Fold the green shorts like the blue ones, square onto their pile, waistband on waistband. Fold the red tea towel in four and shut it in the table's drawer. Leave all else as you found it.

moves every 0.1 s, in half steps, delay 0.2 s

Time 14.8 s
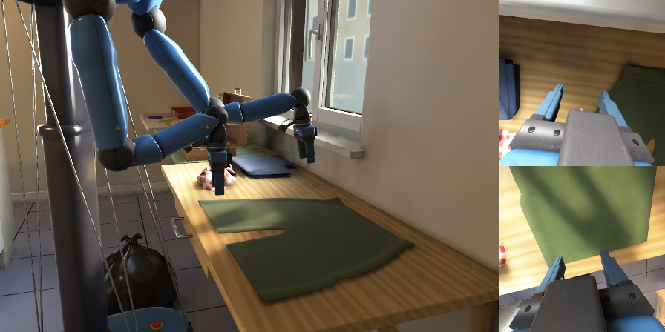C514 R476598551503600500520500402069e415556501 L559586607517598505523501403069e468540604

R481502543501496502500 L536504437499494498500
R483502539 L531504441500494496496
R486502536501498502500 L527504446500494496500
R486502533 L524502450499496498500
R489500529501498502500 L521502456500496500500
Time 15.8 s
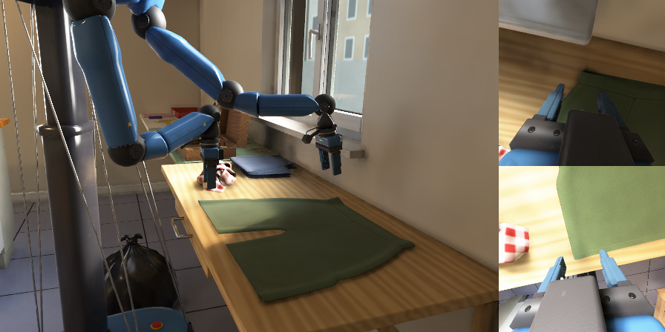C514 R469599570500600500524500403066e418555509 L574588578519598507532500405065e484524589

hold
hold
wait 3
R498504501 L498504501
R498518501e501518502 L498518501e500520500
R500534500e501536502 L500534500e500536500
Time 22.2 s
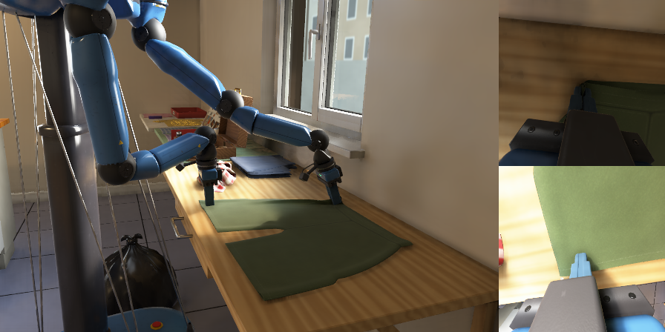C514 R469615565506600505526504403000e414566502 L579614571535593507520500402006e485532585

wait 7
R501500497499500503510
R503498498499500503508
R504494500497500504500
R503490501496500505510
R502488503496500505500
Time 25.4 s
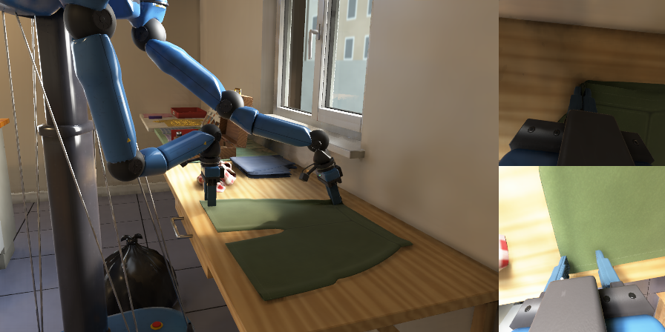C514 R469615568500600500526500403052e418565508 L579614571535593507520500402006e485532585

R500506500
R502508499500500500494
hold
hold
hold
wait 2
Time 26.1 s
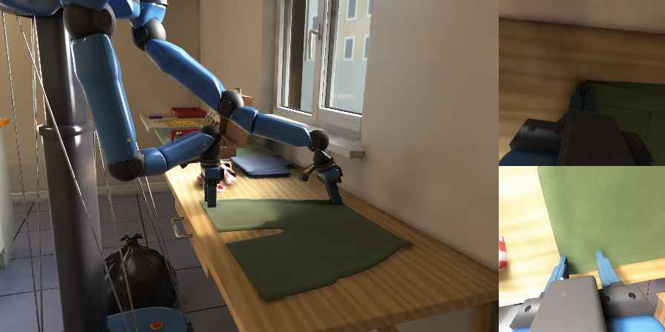C514 R469615568500600500526500403046e418565508 L579614571536593507520500402006e485532585

R500506500501500502495
R501506497
R501508497500500500495
R500508496
R500508496501500502495
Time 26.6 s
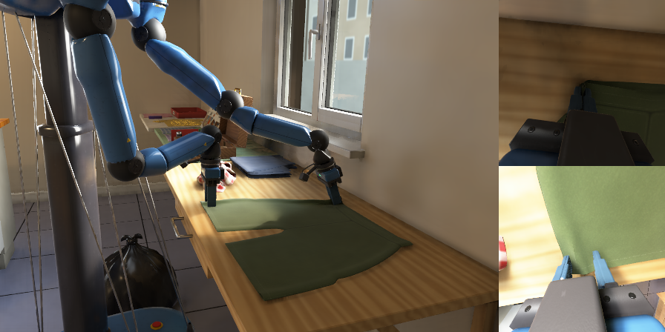C514 R469615568499600500526500403041e418565508 L579614571535593507520500402006e485532585

R502508495
R502508495500500500495
R501508493
R502508495500500500495
R502508495
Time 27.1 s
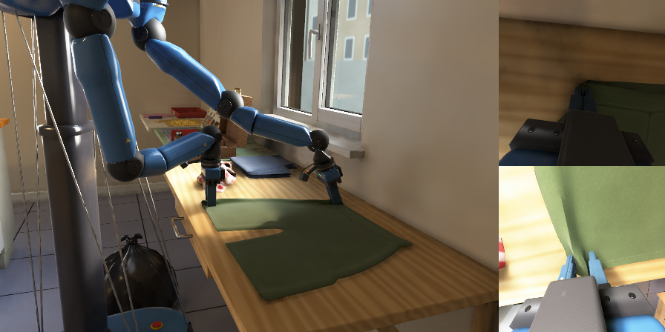C514 R470615567500600500525500403027e418565507 L579614571535593507520500402006e485532585

R502508495499500503495
R501508493
R501508493500502500494
hold
R501508493500500500493
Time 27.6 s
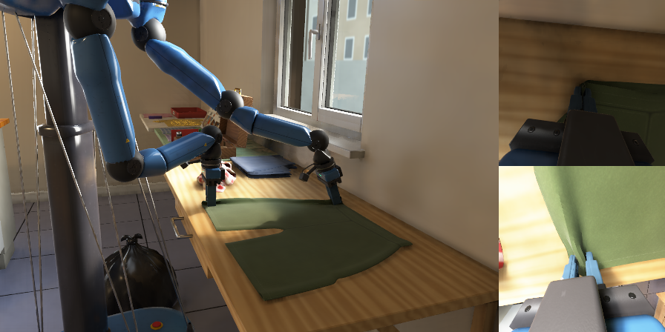C514 R470615566499600500526500403013e417565506 L579614571535593507520499402006e485532585

R502508492498500501493
R502508492498500501495
R502508492499500503495
R502508492501500502495
R501508493500500500500
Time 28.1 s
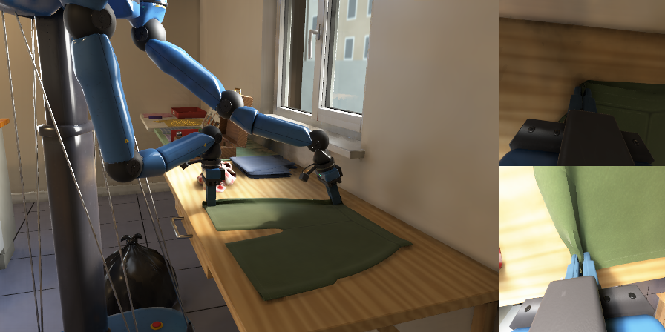C514 R470615565500600500525500403009e417565506 L579614571535593507520499402006e485532585

hold
hold
R500500496499500498500 L500502500
R501490493498500497500 L500498500
R503480494500500496500 L500494500501498502490
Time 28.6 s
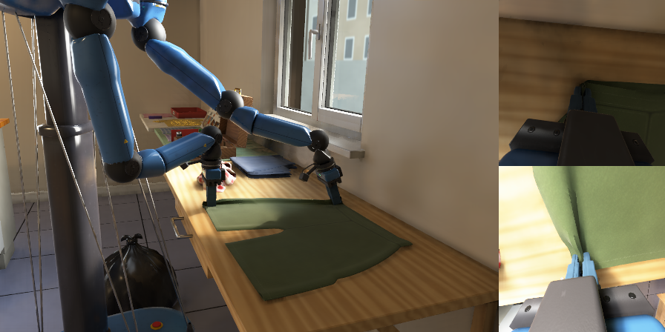C514 R470615564500600501525501403008e417566505 L579614571535593507520499402006e485532585

R503470494501500493500 L500492500
R504464491500500491500 L501486497
R504458491500500488500 L501484497
R505454488500500488500 L501482497501498497500
R507452484501500486500 L501482497
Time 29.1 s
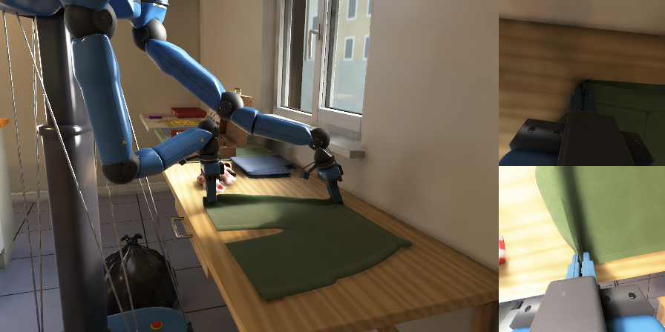C514 R471609562506600501526499403007e415566504 L579612571534594507521500402005e484533585

R508452482501500486500 L500480496500498500500
R508452482501500486500 L502480495
R510452481499500487500 L502482495500498500500
R510454481499500487500 L503482496
R512456480499500487500 L502482495500498500500
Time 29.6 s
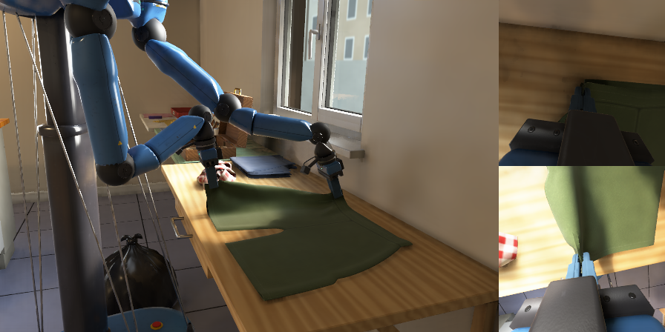C514 R473596558519598502526497403007e413566501 L579607570535593508522500403004e483535584

R511456478498500485500 L502480495
R511456475496502484500 L501480493
R512456473494502485500 L501482493500498500500
R513458470494502485500 L502482492
R514460467494502485500 L504480491
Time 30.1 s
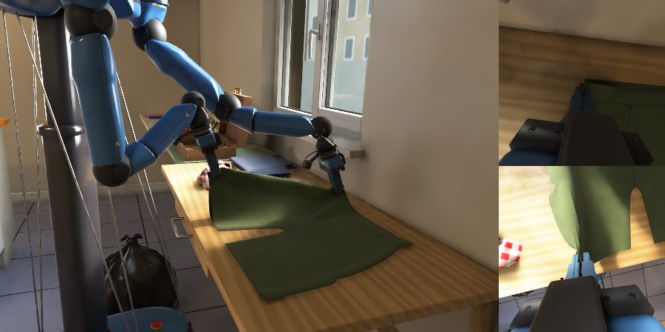C514 R476583552532595500525492403007e411567500 L579602568535593509524500403004e482535584

R515460466494502485500 L503480489500498500500
R516460463494502485500 L503482489
R515462462493502483500 L503482489
R515464462493502483500 L501482490500498500500
R516466463494502485500 L501484490
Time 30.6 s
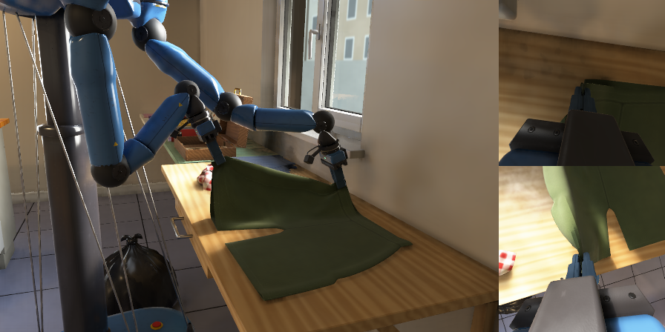C514 R481571542546589494521483404007e410567498 L580596565534593509525500403004e484533582

R515470466495502487500 L503486489
R513474470496502489500 L503488489499498498500
R510480474497502490500 L502490492
R509484479496502493500 L502492495
R507486484497502495500 L500492496
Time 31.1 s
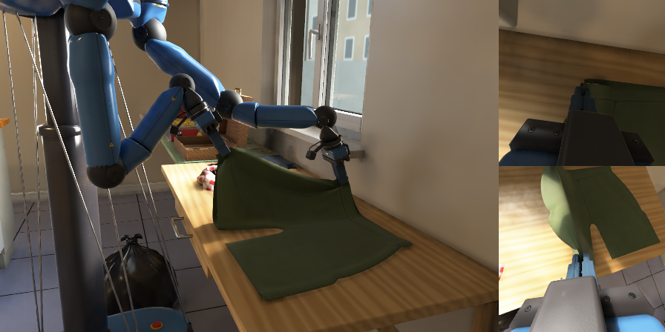C514 R485563533556582490517476404007e409567496 L581593562535593510527500404004e484532581

R502490492
L500500500
hold
hold
R500500500
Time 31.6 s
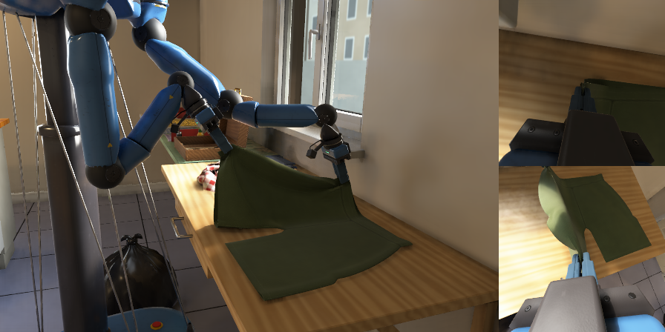C514 R486561529559580488515474405007e408567496 L581592561535593510527500404004e484531580

hold
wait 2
B502495500
B507485500
B513472500
B518461500
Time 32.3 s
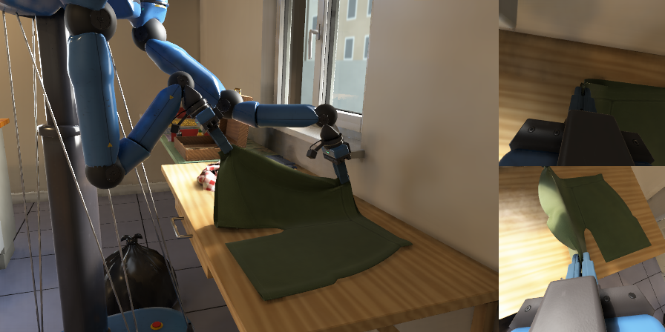C514 R486561529559580487515474405007e408567495 L581591561535593509527500404004e485531579

B522453500
B524447500
B525445500
B524447501
B522452501
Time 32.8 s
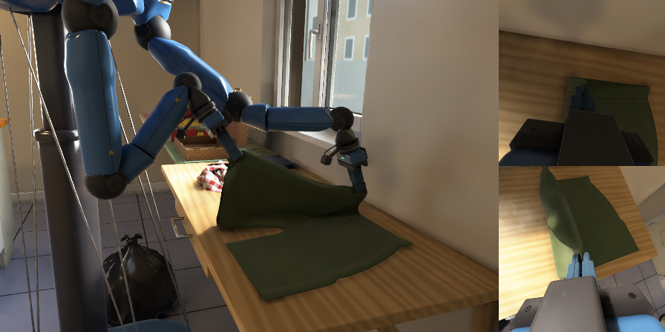C514 R495561506559580488515474405007e417567472 L589592538535593510527500404004e493531557

B519458500
B515467500
B510479500
hold
R496496509499500498500
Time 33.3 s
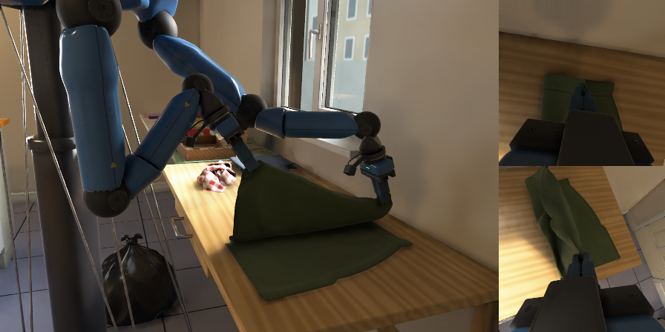C514 R504561480559580488515474405007e426567447 L599592512535593510527500404004e502531531

hold
hold
hold
hold
hold
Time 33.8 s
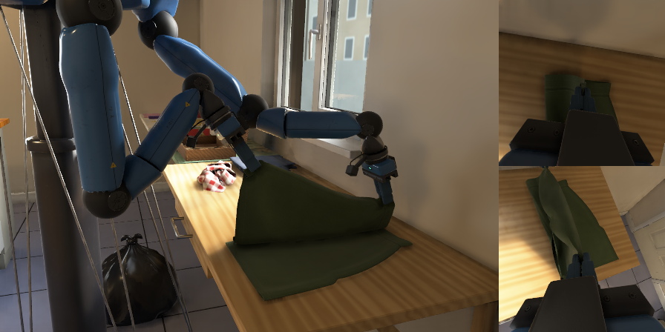C514 R505560480560579488515474405007e427567445 L599591512535593509527499404004e503531529

hold
hold
hold
hold
hold
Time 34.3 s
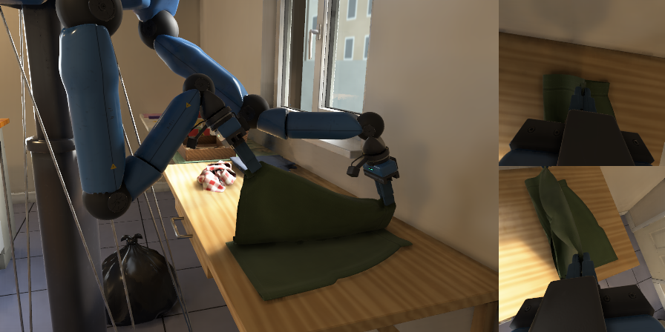C514 R505561478559580488515474405007e427567444 L599592511535593510527500404004e503531529

hold
hold
hold
R500502496501498502500 L499500498
R502506487505498504500 L500502496502498499500
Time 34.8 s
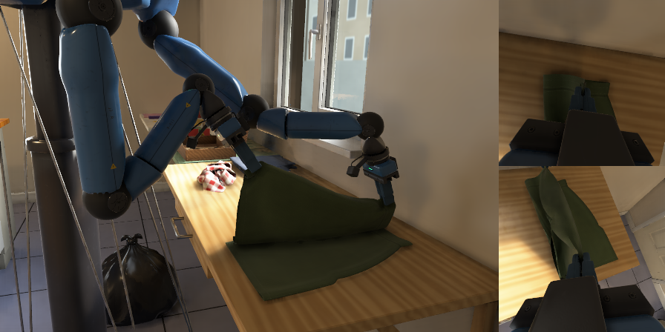C514 R505561478559580488515474405007e427567444 L600592510535593510527500404004e503531529

R504508479507496505500 L503504494
R505510476508494507500 L502504492501498497500
R506512474509494509500 L502504492503498496500
R508516473510494510500 L502506492503498496500
R507520468511494512500 L503506489503498496500
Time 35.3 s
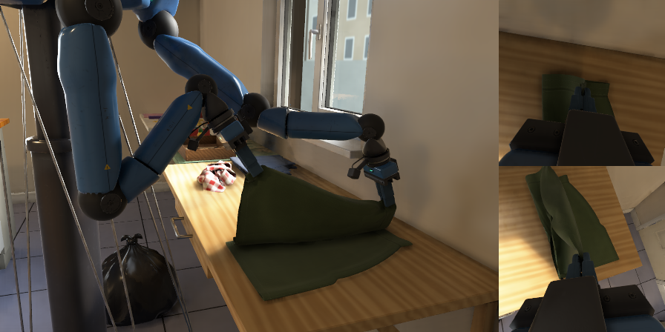C514 R506563475556582493519479404007e425567443 L600593509535593511528500404004e503530528

R508522466511492512500 L505508488503496496500
R508524466512492514500 L505508488504496495500
R507526464512492514500 L503510489503496494500
R508528466514492513500 L503508489
R507530468514492513500 L502508492503498496500
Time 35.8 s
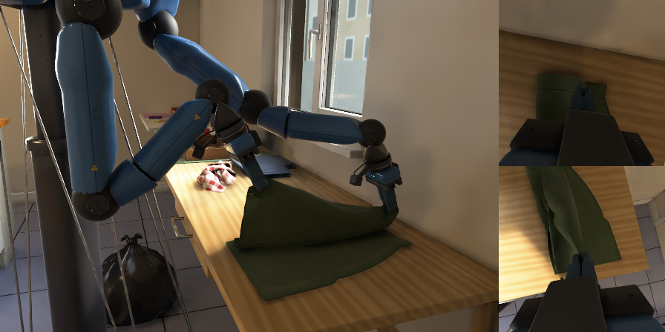C514 R508568466546588506528493404007e422567442 L601595507538591515531502405004e504528525

R506530469512490514500 L503508494504496495500
R504530470512490514500 L503510494504496495500
R505532472512492514500 L503510494503496496500
R505534472514492513500 L502510495502496495500
R504534475516492512500 L502512495502500492500
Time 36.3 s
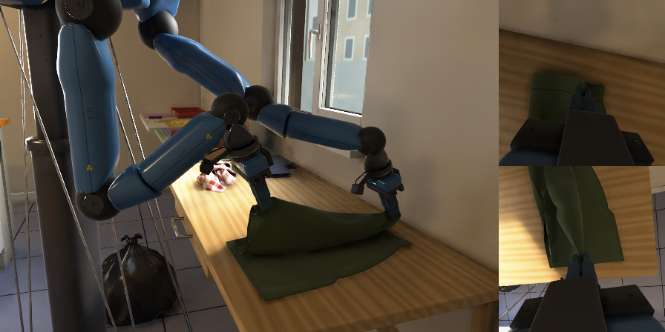C514 R510577457533592522536509407007e424567443 L602597504542589519534504406004e506524522

R503534477518494511500 L502514492500502491500
R503536477518494511500 L502514492500502491500
R505538476518494511500 L503514494500502491500
R503542477518494511500 L503516494500502491500
R503544480517494509500 L503516494500502491500
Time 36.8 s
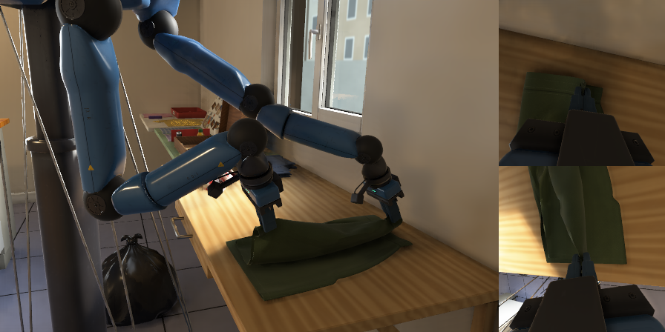C514 R512588450519590540541530414007e429567442 L602602502548586519534502406004e505524520

R503542480517494509500 L502514495500502491500
R504542482517494509500 L502514495499502489500
R503540485514494508500 L501514497500502491500
R501538486511496508500 L501510497501502493500
R500532488511496508500 L501510497499502494500
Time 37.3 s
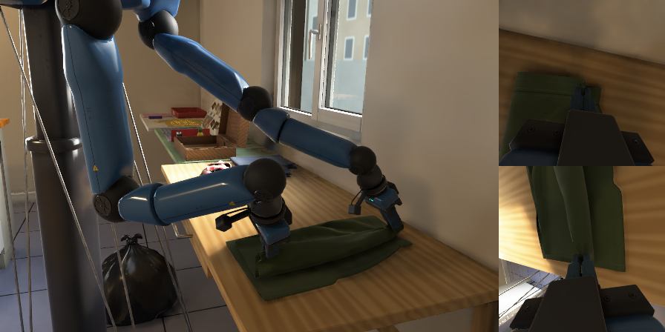C514 R513599445509583554542546422007e434566440 L603606501555582518532499405004e504525520

R500528491510496506500 L500510500499502494500
R499522494507496505500 L501506502
R500518496505498504500 L500504500500500496500
R501510497
L500502500
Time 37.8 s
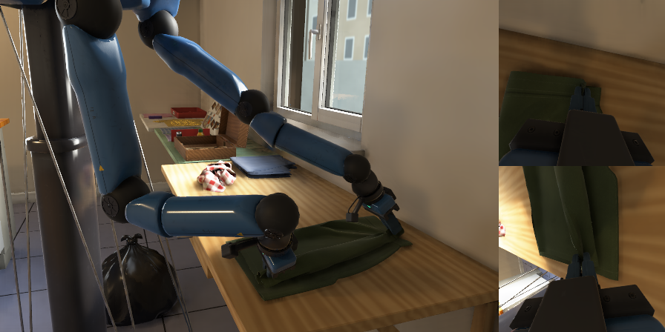C514 R513607442502578563542556429007e439566437 L603608500560579517530497405004e503527520

R500498500500500500500
hold
hold
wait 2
R498496501503502501500
R497494502507504501500 L499498503
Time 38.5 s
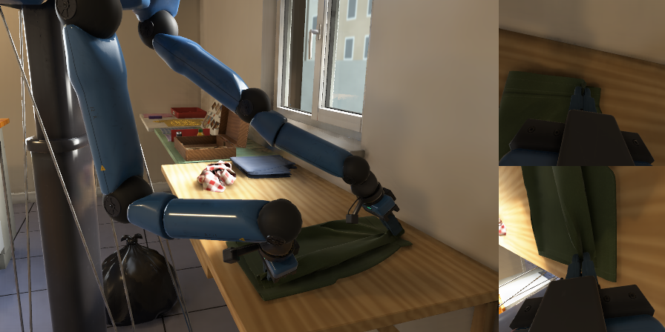C514 R513609442501577564542558430007e440565437 L603609500561578517530497405004e503526520

R497492504511506503500
R496488505512508505500 L499496503502498499500
R497486506514510504500
R495486507516510505500 L500496500502498499500
R495484507519512505500 L501494502502498499500
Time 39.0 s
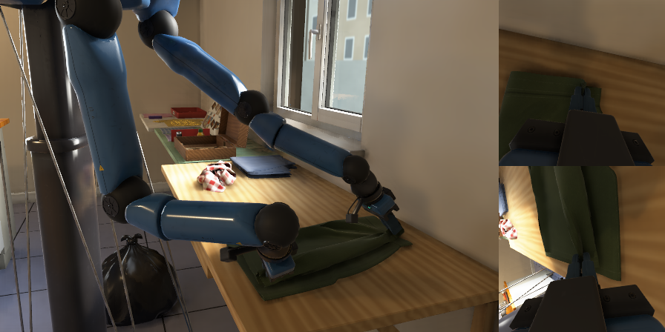C514 R512606442503572570537564433007e439566437 L603608500561578517531497405004e502528520

R495482507519514505500 L501494502
R494484506521514504500 L499496503502498499500
R495484507522512506500 L499496503504498500500
R497484506522512506500 L499494503
R496486505522512506500 L501494502502498499500
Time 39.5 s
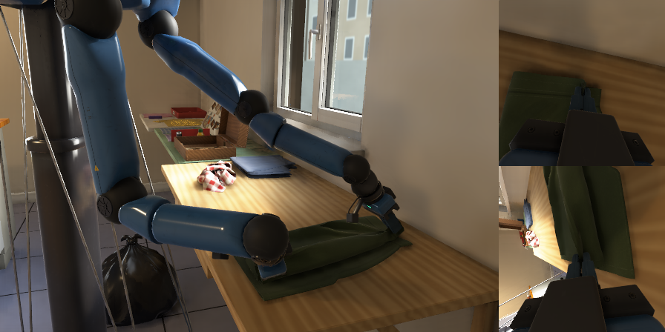C514 R511602444509558581526577442008e437566437 L603607501561577520532499405004e502527520

R494486506522510506500 L499498503
R494486506521508509500 L500494500502498499500
R496488505523508508500 L499496503503498498500
R496488505523508508500 L501494502
R496488505523508508500 L499496503
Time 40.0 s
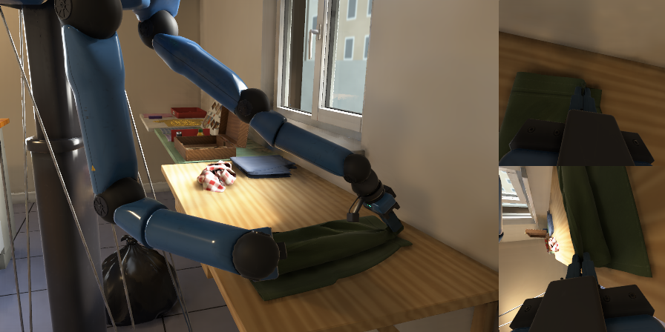C514 R510598446514541590515589457008e436566437 L603606501561576522534501406004e503526519

R496488505523508508500 L499496503502498499500
R496488505523508508500 L499496503503498498500
R496488505523508508500 L501494502
R497490502520508507500
R497492502519506505500 L501496502503498498500
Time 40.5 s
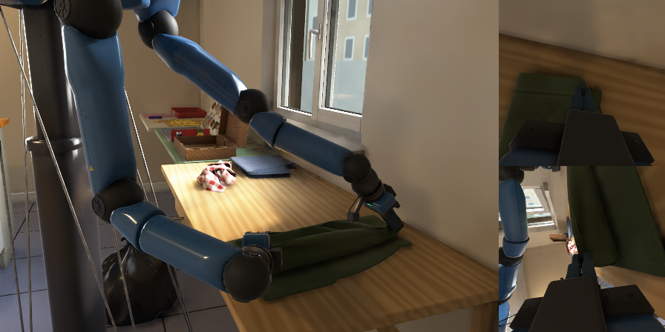C514 R509595448519520596504598479008e435566437 L603605501561575524535502406004e502527518

R497494502517506506500
R498494501515506506500 L500496500
R498496501511504503500
R498496501508502502500 L499498503
hold
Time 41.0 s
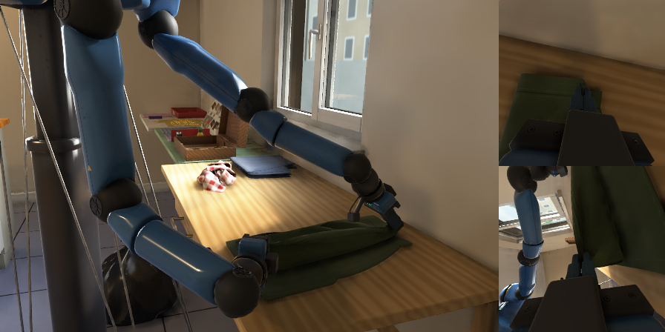C514 R509594448524507597499600493008e434566437 L603605501561575526535503407004e503526518

R499498498
hold
hold
R502502492500502500500 L502500499501500497500
R503504485498504501500 L503502496498502497500
R503506477496504500500 L504502495497504495500
